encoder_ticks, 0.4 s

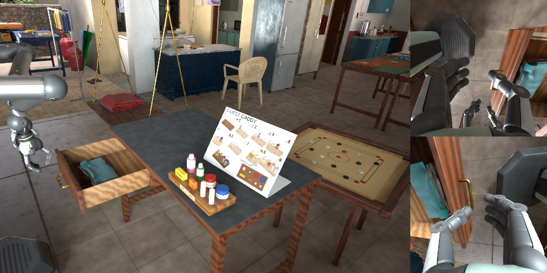R joints 89 14 -121 130 -72 -30 24, 332 -84 831, 18 -2 -98, -98 0 -18, 25, tips 0 -22 145, 23 19 147, 0 20 147, -23 18 147. L joints 93 20 -116 134 -70 -15 22, 302 87 869, 0 0 -100, 100 0 0, 36, tips 0 28 145, 23 -26 147, 0 -26 147, -23 -26 146. Torso joints 760. Base. Camera 256 -1415 1565, 56 70 -45, 80 -60 4
3056,2212,674,3529,1229,1705,2323,25,0,-22,145,23,19,147,0,20,147,-23,18,147,3104,2275,734,3578,1250,1874,2293,36,0,28,145,23,-26,147,0,-26,147,-23,-26,146,760,0,0,2048

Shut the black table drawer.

2989,2155,592,3466,1218,1503,2366,10,0,-14,145,23,9,147,0,12,147,-23,9,147,3104,2275,734,3578,1250,1873,2292,36,0,28,145,23,-26,147,0,-26,147,-23,-26,146,760,0,0,2048
